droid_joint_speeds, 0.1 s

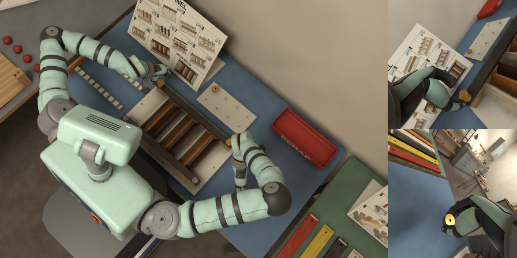R joints 111 64 -126 114 -100 99 -14, 356 -308 924, 1 0 -100, -77 -64 0, 21, tips 13 22 104, 20 55 105, 6 56 105. L joints 63 71 -64 128 69 -79 89, 457 184 943, 0 0 -100, -97 22 0, 38, tips 13 -14 104, 20 -65 105, 5 -65 105. Torso joints 258. Base. Camera 5 -306 2305, 27 18 -95, 67 -74 5

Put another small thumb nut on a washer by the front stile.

[0.10, -0.07, 0.26, 0.45, 0.15, 0.06, 0.50, 0.93, 0.000, 0.000, 0.000, 0.000, 0.000, 0.000, 0.000, 0.000, 0.000, 0.00, 0.00, 0.00, -0.01, 0.00, 0.01, -0.01, 0.53, 0.000, 0.000, 0.000, 0.000, 0.000, 0.000, 0.000, 0.000, 0.000, 0.000, 0.000, 0.000, 0.00]
